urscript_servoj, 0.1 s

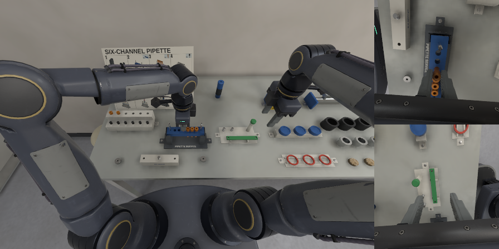R joints -5 -4 -12 106 -21 77 -87, 341 -332 977, 1 0 -100, -100 9 -1, 50. L joints -21 34 27 97 -30 70 -34, 378 -26 911, 0 0 -100, 100 -9 0, 15. Torso joints 403. Base. Head -6 55. Camera 43 -8 1406, 56 -6 -82, -10 -100 0
servoj([-0.0844, -0.0778, -0.2055, 1.8428, -0.3703, 1.3398, -1.5247]) # right
rq_move(139) # right
servoj([-0.3751, 0.5964, 0.4673, 1.6970, -0.5278, 1.2276, -0.5927]) # left
rq_move(220) # left
set_torso([0.403])
set_base([0.000, 0.000, 0.0000])
set_head([-0.0980, 0.9659])

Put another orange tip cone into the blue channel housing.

servoj([-0.3703, 0.6153, 0.4545, 1.7268, -0.5457, 1.1788, -0.5810]) # left
rq_move(230) # left
set_base([0.000, 0.000, 0.0005])
set_head([-0.0970, 0.9658])
